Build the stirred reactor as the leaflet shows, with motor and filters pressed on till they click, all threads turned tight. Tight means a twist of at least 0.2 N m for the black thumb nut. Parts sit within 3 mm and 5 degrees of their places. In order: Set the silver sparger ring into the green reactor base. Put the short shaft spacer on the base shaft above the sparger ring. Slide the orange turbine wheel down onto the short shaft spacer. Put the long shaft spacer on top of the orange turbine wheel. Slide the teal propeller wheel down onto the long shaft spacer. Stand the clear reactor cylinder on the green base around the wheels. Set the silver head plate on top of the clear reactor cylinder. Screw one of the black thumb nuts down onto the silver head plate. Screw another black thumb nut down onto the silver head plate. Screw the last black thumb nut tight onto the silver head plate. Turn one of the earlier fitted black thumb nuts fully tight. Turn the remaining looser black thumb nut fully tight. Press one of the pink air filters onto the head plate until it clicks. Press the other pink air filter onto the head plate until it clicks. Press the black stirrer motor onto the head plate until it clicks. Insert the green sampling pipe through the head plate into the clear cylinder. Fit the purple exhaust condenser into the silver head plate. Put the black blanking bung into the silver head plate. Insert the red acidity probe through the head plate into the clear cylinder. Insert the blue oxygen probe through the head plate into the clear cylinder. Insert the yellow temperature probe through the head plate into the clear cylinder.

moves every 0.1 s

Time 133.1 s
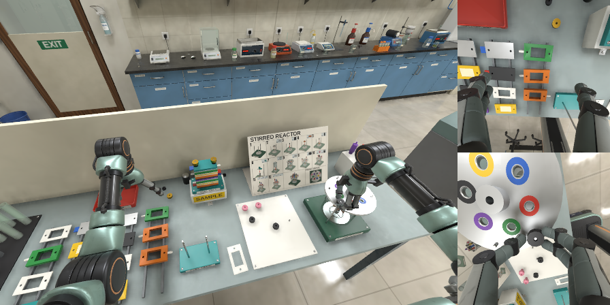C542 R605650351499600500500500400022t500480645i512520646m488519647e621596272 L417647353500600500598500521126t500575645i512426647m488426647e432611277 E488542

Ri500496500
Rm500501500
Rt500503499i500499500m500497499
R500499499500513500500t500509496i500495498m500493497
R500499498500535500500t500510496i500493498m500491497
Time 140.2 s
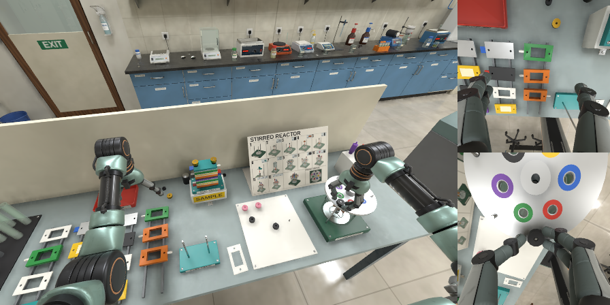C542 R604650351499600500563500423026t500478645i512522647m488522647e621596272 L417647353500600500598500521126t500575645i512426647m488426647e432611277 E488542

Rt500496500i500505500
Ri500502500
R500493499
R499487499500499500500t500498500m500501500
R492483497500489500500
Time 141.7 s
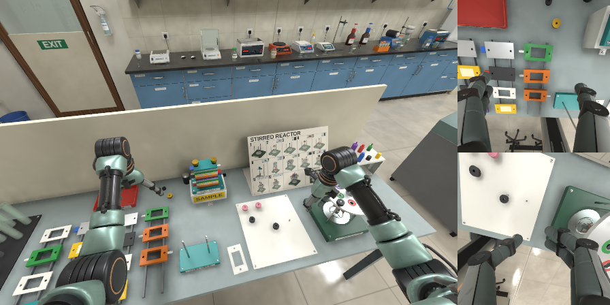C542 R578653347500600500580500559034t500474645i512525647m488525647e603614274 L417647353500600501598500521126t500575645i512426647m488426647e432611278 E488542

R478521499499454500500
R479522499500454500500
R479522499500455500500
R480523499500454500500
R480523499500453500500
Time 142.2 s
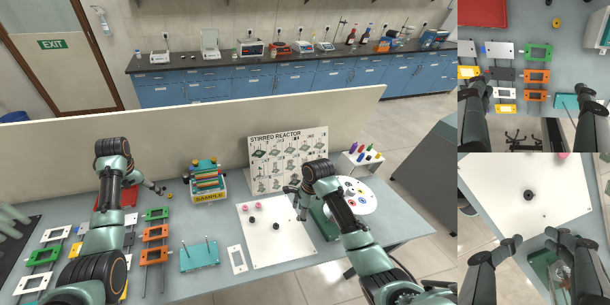C542 R567666348500600499512501599034t500474645i512525647m488525647e588624272 L417647353500600501598500521126t500575645i512426647m488426647e433611278 E488542

R480523499500454500500
R480524499500453500500
R480524500501453500500
R480524500501454500500
R481524499500457500500
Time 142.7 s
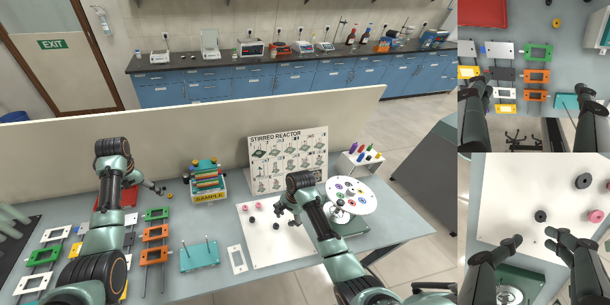C542 R557679348500600500435500576034t500474645i512525647m488525647e574629270 L417647353500600500598500521126t500575645i512426647m488426647e433611278 E488542

R483522499500461500500
R487520499500470500500
R492515499501481500500
R496508500501490500500
R499503499
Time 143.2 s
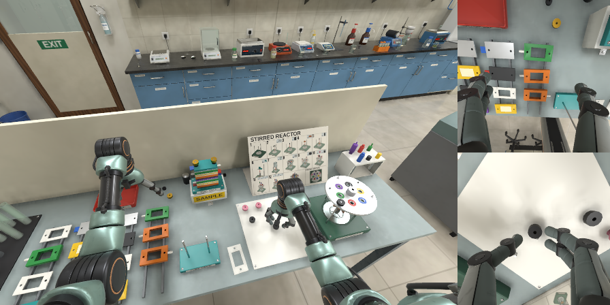C542 R552687348500600500411500546034t500474645i512525647m488525647e568630269 L417647353500600501598500521126t500575645i512426647m488426647e433611277 E488542

hold
hold
hold
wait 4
R500505499
R500512499
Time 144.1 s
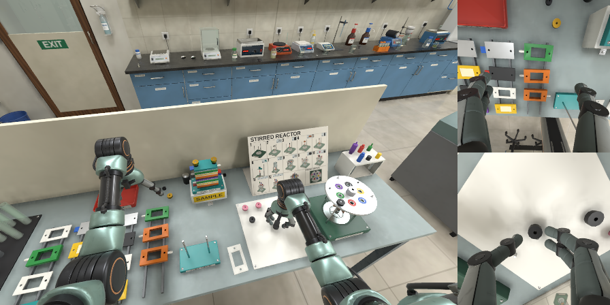C542 R552688348500600500411500546034t500474645i512525647m488525647e568630269 L417647353500600501598500521126t500575645i512426647m488426647e433611278 E488542

R500515499
R500513499
R500508499
hold
hold
Rt500504500i500496500m500495500
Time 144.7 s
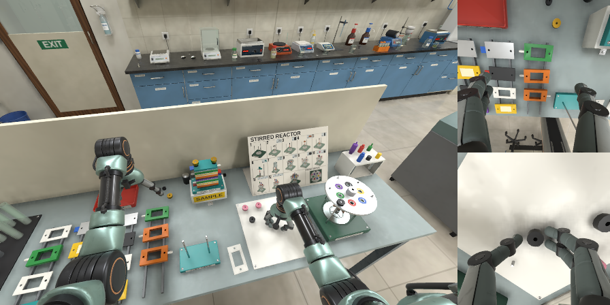C542 R552693348500600500411500546034t500474645i512525647m488525647e567630269 L417647353500600501598500521126t500575645i512426647m488426647e433611278 E488542

Rt500510500i500490500m500494500
Rt500507500i500495500
Ri500495500m500494500
Ri500498499m500498499
Rt500505498i500495498m500496498
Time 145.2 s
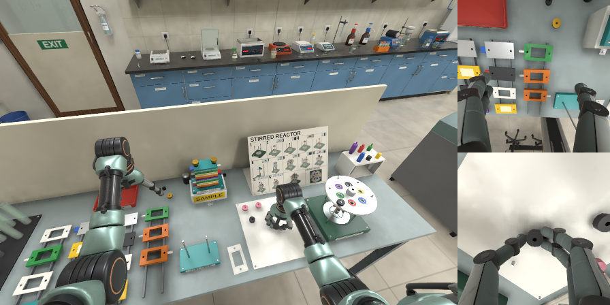C542 R552693348500600500411500546020t500481645i512519647m488518647e567631269 L417647353500600500598500521126t500575645i512426647m488426647e433611278 E488542

hold
Rt500506498i500495499m500496499
Rt500507498i500494499m500496499
Rt500508497i500493498m500495499
hold
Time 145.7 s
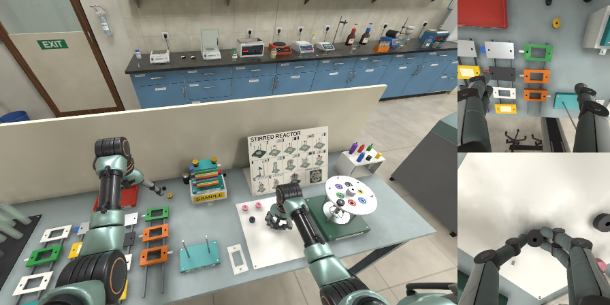C542 R552693348500600500411500546018t500482645i512518647m488517646e567631269 L417647353500600500598500521126t500575645i512426647m488426647e433611278 E488542

Ri500492497
hold
R500498499
R500493499
R501487499
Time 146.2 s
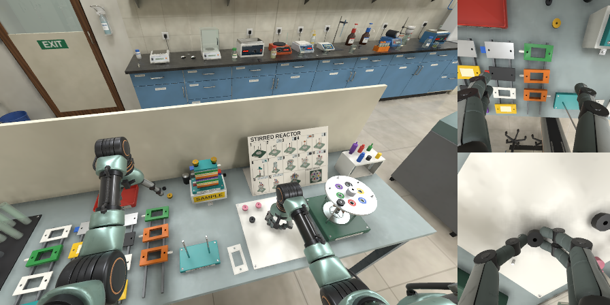C542 R552692348500600500411500546017t500482645i512518646m488516646e567630269 L417647353500600500598500521126t500575645i512426647m488426647e433611277 E488542

R506478500500497500500
R513469501500493500500t500508497m500494498
R523461502500488500500
R530457502500484500500t500509497
R533457503499482500500t500510497i500491497m500493498
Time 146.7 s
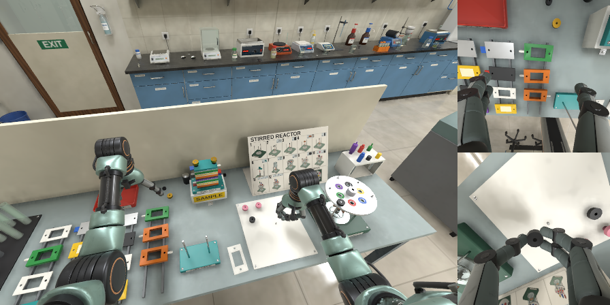C542 R563674349500600501404500528017t500483645i512518646m488516646e577628271 L417647353500600500598500521126t500575645i512426647m488426647e433611277 E488542

R535457503499481500500i500490497
R537459504500480500500t500511496m500492497
R539460503500479500500
R540463503500479500500
R543464504500477500500
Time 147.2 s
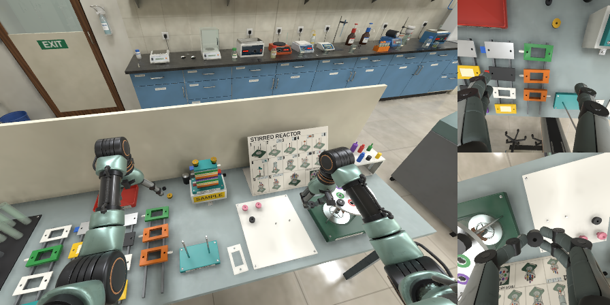C542 R582654351500600500400500492017t500483645i512517646m488516646e600615276 L417647353500600500598500521126t500575645i512426647m488426647e432611277 E488542

R545468504500476500500t500509496i500492497m500494498
R547471504500475500500t500508498i500493498m500496499
R548475505500474500500
R549478505500473500500
R550482504500472500500t500508497m500495498
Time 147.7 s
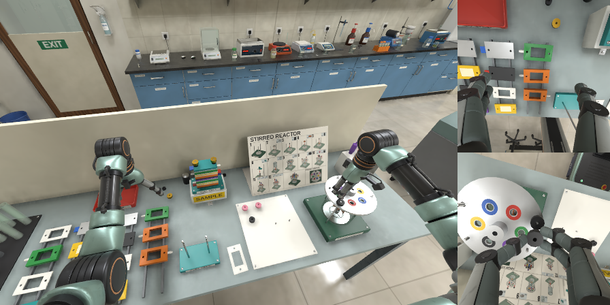C542 R607641355500600500415500447017t500482646i512518647m488516646e619595277 L417647353500600500598500521126t500575645i512426647m488426647e432611277 E488542

R552488504500471499500i500492497m500494498
R553496505500471499500t500510496i500491497m500493498
R552502505500472500500t500511495i500490496m500492497
R548508504500474500500t500512495
R540511503501477499500
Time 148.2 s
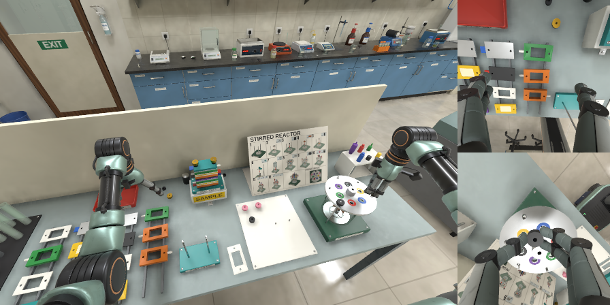C542 R634642358499600500449499414016t500483645i512517646m488516646e623587278 L417647353500600500598500521126t500575645i512426647m488426647e432611277 E488542

R527512501501483499500
R513510500500491499500
R504506499
hold
R499499498501500499500
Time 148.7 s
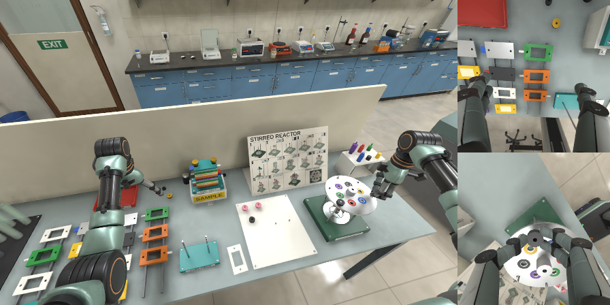C542 R640646358500600500460499408016t500483645i512517646m488516646e621589281 L417647353500600500598500521126t500575645i512426647m488426647e432611277 E488542

hold
hold
hold
hold
R498498498
hold
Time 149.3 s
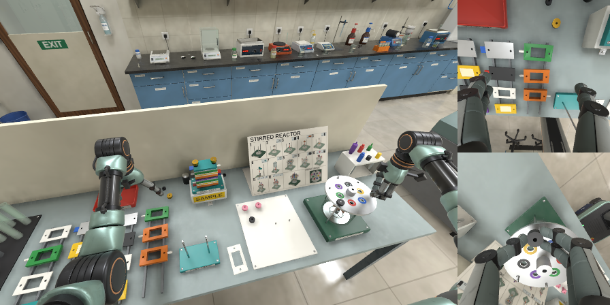C542 R640646358500600500460500408016t500483645i512517646m488516646e622588280 L417647353500600500598500521126t500575645i512426647m488426647e432611277 E488542

hold
hold
R499500498
R499502498
R499504498
R500504499
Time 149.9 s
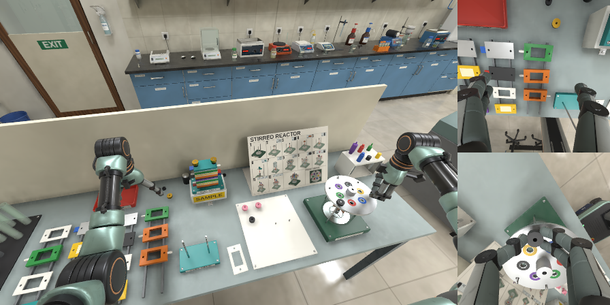C542 R640647358500600500460500408016t500483645i512517646m488516646e622589280 L417647353500600500598500521126t500575645i512426647m488426647e432611277 E488542

R500504499
R499504498
R499503498
hold
hold
Rt500507497i500493498m500495498
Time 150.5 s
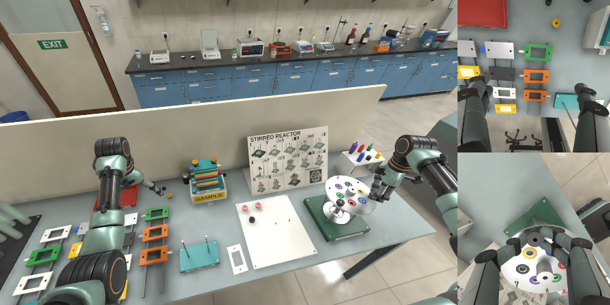C542 R640649358500600500460500408016t500483645i512518646m488516646e621590280 L417647353500600500598500521126t500575645i512426647m488426647e432611277 E488542

hold
R500499498500510500500t500508497i500492498m500494498
R500499498500532500500t500509497
R500499498500550500500i500491497
R501498498500557500500m500493498
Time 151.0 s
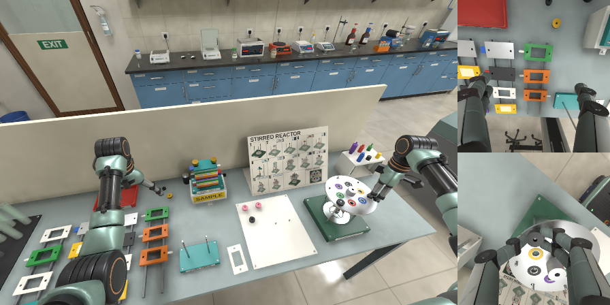C542 R640649358500600500428500431017t500483645i512518647m488516646e621590280 L417647353500600500598500521126t500575645i512426647m488426647e432611277 E488542

R501498497500558500500
R500498497500558500500m500492497
R500498497500558500500t500511496i500489497m500491497
R500498497500559500500t500512495i500488496m500490496
R499498497500559499500t500513495
